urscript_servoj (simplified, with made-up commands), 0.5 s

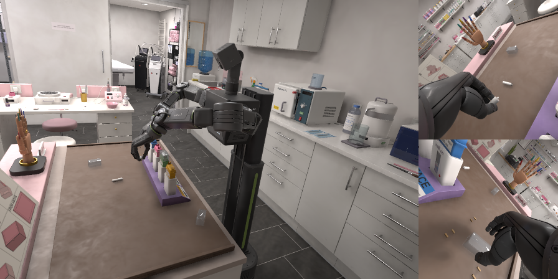R joints 104 87 -124 137 48 -48 48, 401 -270 905, 0 0 -100, 95 30 0, 47, tips 12 10 104, 17 69 105, 3 69 105, -10 70 102, -23 71 92. L joints 114 45 -118 118 65 -53 66, 514 114 994, 1 0 -100, -95 32 -1, 7, tips 13 -28 104, 17 -47 106, 3 -46 106, -11 -40 102, -23 -42 92. Torso joints 704. Base. Camera 681 1060 1452, -42 -84 -35, -90 41 10
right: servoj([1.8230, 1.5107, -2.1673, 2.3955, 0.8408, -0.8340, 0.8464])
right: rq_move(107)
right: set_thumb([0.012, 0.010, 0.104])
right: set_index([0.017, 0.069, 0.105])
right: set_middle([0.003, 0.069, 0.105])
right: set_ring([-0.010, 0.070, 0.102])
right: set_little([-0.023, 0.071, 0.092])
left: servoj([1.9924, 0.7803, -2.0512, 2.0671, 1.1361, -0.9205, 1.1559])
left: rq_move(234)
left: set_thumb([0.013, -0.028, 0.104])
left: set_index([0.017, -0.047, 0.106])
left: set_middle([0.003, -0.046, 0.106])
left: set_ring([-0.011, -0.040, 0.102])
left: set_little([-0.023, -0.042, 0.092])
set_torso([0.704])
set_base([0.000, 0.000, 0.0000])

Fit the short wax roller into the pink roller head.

right: servoj([1.8230, 1.5088, -2.1682, 2.3951, 0.8401, -0.8353, 0.8488])
right: set_middle([0.004, 0.069, 0.105])
right: set_ring([-0.010, 0.069, 0.102])
left: servoj([2.1395, 0.5360, -1.9607, 2.2538, 1.2236, -1.2327, 1.7098])
left: rq_move(255)
left: set_thumb([0.015, -0.041, 0.100])
left: set_index([0.017, -0.039, 0.103])
left: set_middle([0.004, -0.041, 0.104])
left: set_ring([-0.011, -0.041, 0.102])
set_base([0.000, 0.000, 0.0002])
